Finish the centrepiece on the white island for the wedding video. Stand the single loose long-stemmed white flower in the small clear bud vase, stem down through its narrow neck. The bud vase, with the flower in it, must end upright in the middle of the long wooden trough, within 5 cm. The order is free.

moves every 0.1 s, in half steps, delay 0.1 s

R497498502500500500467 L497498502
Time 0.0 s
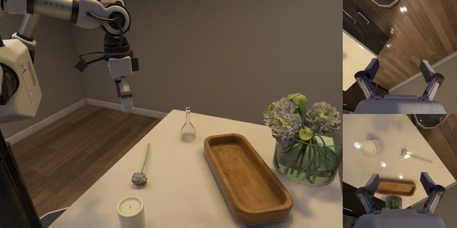C527 R461569403500600500467500594096e390496374 L427569585500600500467500594096e358483562

R497514507502490499500
R498538518503476498500
R498560525505466497500
R498568530504460495500
R497568533504458495500
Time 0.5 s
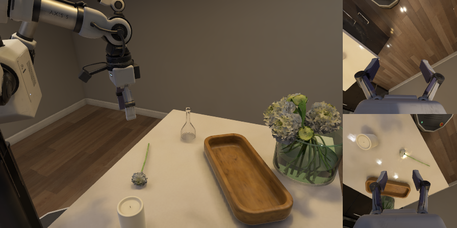C527 R461577407501600502452499588063e392497374 L427569585500600500467500594096e358484562

R497566533504458495500 L496500501
R499566534505460497500
R497566533507460496500
R496566534507458496500
R497564533507458496467
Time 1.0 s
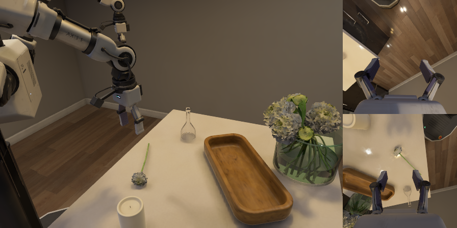C527 R462594414502600506425497566063e399501377 L427569585500600500467500594096e358483562

R497566533504458495500
R499566532504460495500
R498568530507460496500
R499568527507460496500
R496570524507460496500
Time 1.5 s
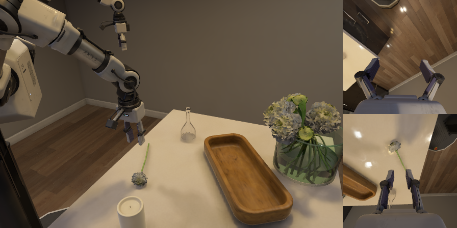C527 R462611422502599511407497537030e409504383 L427569585500600500467500594096e358483561

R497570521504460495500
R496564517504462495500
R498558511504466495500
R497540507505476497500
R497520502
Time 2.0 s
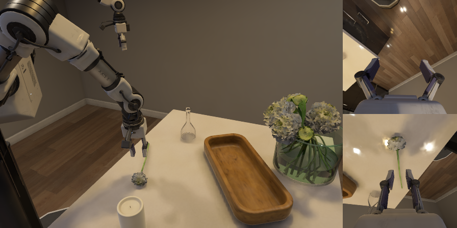C527 R462627426500599515400500506030e419511390 L427569585500600500467500594096e358483561

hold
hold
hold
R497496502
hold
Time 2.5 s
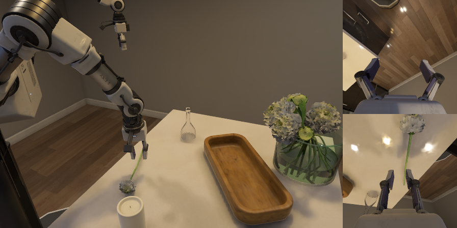C527 R462629426500599517400500503030e421513390 L426569585500600500467500594096e357483561

R487508492496502501500
R472526475493504500500
R463546465490506499500
R463556465488508500500
R471558474489508502500
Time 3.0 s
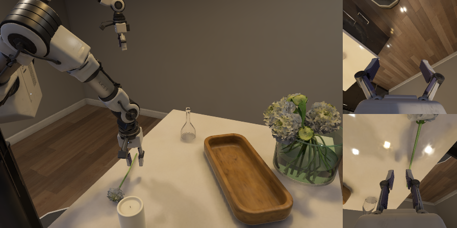C527 R458635422501599512400500506030e421516386 L427569585500600500467500594096e358483561

R480554484
R488542493497502499500
R494530499
R494528499499500498477
hold
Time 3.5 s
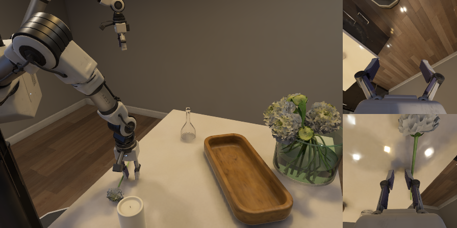C527 R455646419500600508400499509030e425523386 L426569585500600500467500594096e358483562

hold
hold
hold
hold
hold
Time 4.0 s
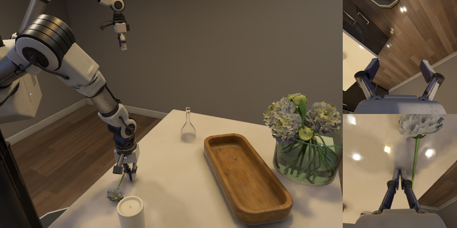C527 R455647418501600508400500509004e426524387 L426569585500600500467500594096e357483561

hold
hold
hold
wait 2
R492496503
hold
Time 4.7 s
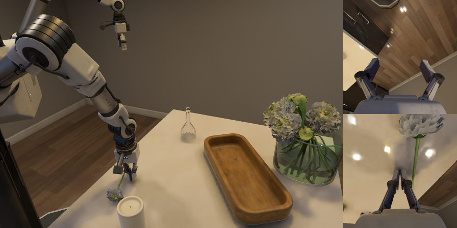C527 R455647418501600508400500509004e426524387 L427569585500600500467500594096e358483561

R494496502
hold
hold
R492466498
R487438492500498500526
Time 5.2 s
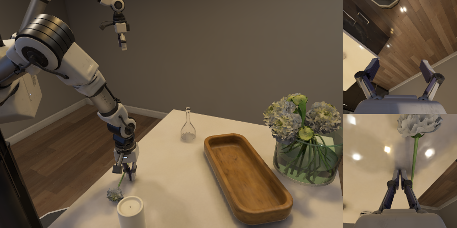C527 R454646419501600508400500509004e426523387 L427569585500600500467500594096e358483561

R475424480500496500500
R460434469498492501500
R452456460498490501500
R455478460496492501500
R468494473
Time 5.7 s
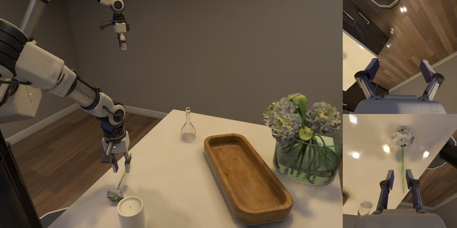C527 R448632412501600508400500504030e411522368 L426569585500600500467500594096e357483562

hold
hold
hold
hold
R496518501
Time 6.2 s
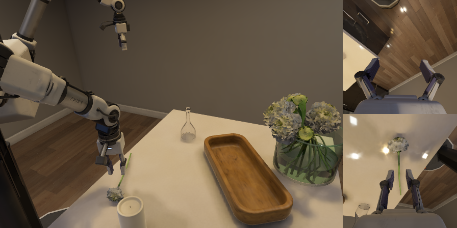C527 R445632410500600506400500503030e406527361 L427569585500600500467500594096e358484562

R496536501
R497548502503500501500
R499544503
R498540501 L498500504
R497532502
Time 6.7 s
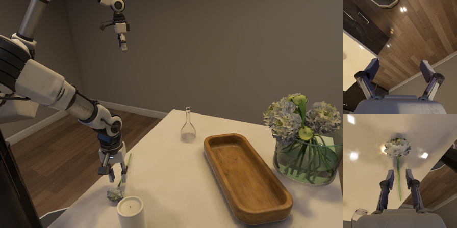C527 R445641410500600507400499503030e411528365 L427569585500600500467500594096e358484562

R494524502
R496516501499500498500
hold
R498500501
hold
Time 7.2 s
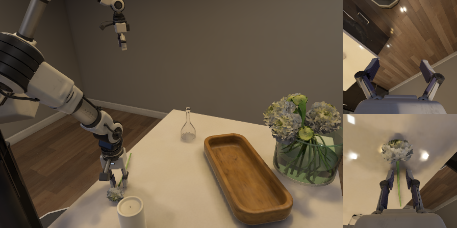C527 R445646410500600507400500503030e415529368 L427569585500600500467500594096e358483562

R497498502500500500477
R496498501
hold
hold
hold
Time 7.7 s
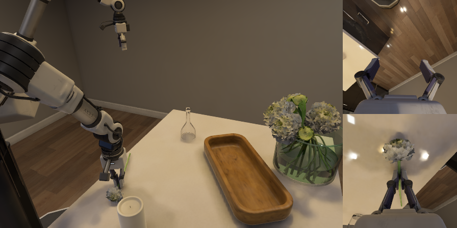C527 R445646410500600507400500503005e416529368 L427569585500600500467500594096e358483562

hold
R502466506499498498500
R508436512497496495500
R513414520490488488500
R515414523482480483500
R520416527479474478500
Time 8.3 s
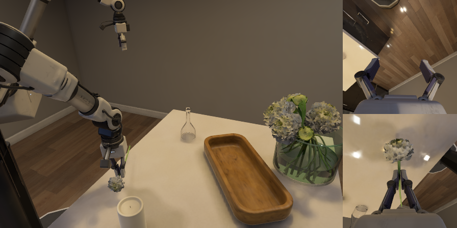C527 R447635413505600503400505498005e412524368 L427569585500600500467500594096e358483562

R524418530478472476500
R528420532478472476500
R529420534478472476500
R530424535478474476500
R530424538478474476500
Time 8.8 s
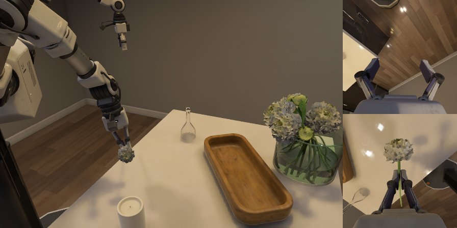C527 R454616420525596487406521473004e410503387 L427569585500600500467500594096e358483561

R533426540479474475500
R535426542479472475500
R536428544479472475500
R537430545478472476500
R539432546478474476500
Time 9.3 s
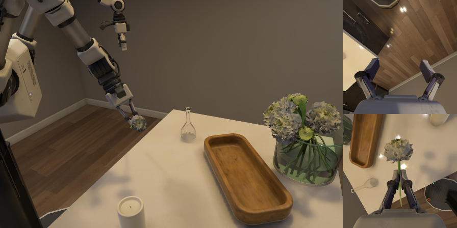C527 R463598430547586478420531448004e404487413 L427569585500600500467500594096e358483561

R541432548478474476500
R542434549479472475500
R543436551479472475500
R543438551479472475500
R544440553479474475500
